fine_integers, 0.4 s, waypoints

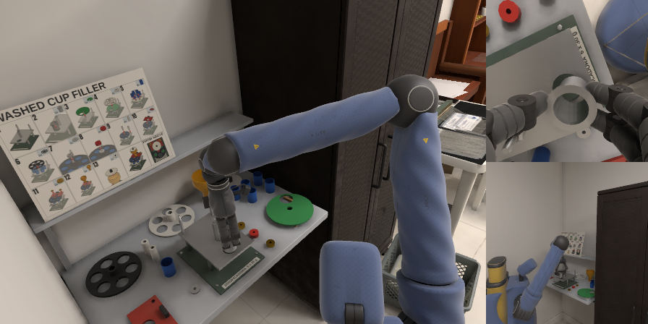R 462 160 142, 0 -1 -100, -100 -3 0, 36, tips 0 -29 176, 15 28 177, -15 30 178. Base. Camera -241 216 838, 83 -15 -54, -24 -97 -10
46222,16042,14223,22508,-21847,89,3597,0,-2949,17567,1517,2797,17743,-1517,3000,17754,0,0,0

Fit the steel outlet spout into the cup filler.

46585,15980,14342,23126,-22475,947,2103,0,-1266,17038,1517,1551,17416,-1517,1466,17354,1,-4,-3
